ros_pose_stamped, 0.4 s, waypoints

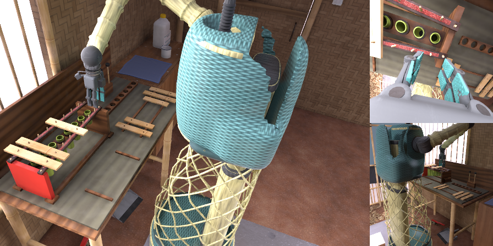R 585 41 260, 1 0 -100, -5 -100 0, 49. Base. Camera -58 1007 1084, 16 -75 -64, -95 -28 10
pose: {position: {x: 0.5848, y: 0.0407, z: 0.2599}, orientation: {x: -1.000, y: 0.024, z: -0.003, w: 0.002}}
gripper: {position: 0.0485}
base: {forward: 0.0000, left: 0.0000, turn_left: 0.000}

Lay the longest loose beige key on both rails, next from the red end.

pose: {position: {x: 0.5395, y: -0.0985, z: 0.2300}, orientation: {x: -1.000, y: 0.024, z: -0.001, w: -0.002}}
